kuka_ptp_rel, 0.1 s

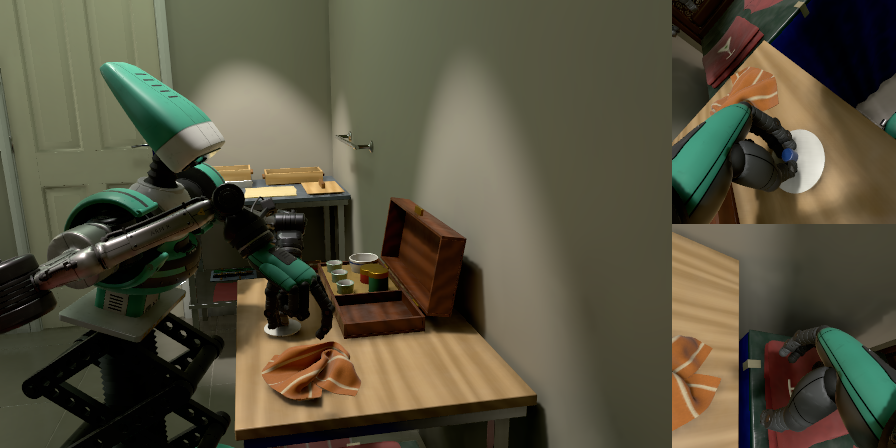R joints 112 95 -76 124 76 -80 43, 476 -393 173, -1 0 -100, 97 -24 -1, 70, tips 15 4 124, 24 90 125, 7 89 126, -10 40 66, -21 39 59. L joints 74 35 -66 126 72 -71 -2, 374 -50 32, 0 -1 -100, -9 100 -1, 9, tips 15 -35 124, 24 -60 126, 6 -58 125, -10 -40 63, -21 -39 56. Torso joints 135. Base. Camera 642 -1217 547, -12 96 -24, 99 11 -3

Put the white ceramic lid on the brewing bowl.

R: GRIP(70.7)
L: PTP_REL {A1 1.54, A2 -0.55, A3 1.39, A4 0.18, A5 1.81, A6 -1.56, A7 0.90}
L: GRIP(0.0)
L: SET_thumb({thumb_x -0.2, thumb_y 1.7, thumb_z 1.3})
L: SET_ring({ring_x 0.1, ring_y 0.1, ring_z -1.3})
